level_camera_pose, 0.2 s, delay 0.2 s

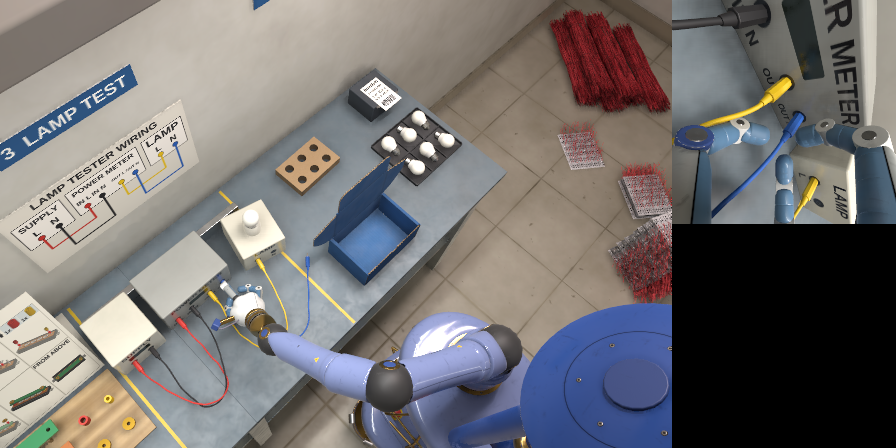R -185 1395 468, -50 57 65, 33 -57 75, 28, tips 0 -24 133, 18 11 133, -18 11 133. Base. Camera 1437, 6 90 44, 100 -7 0
R454849367450557565533443575028t500500500i500500500m500500500 B500500500

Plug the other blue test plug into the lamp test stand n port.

R466843367465564569548449571027t500502499i501500501
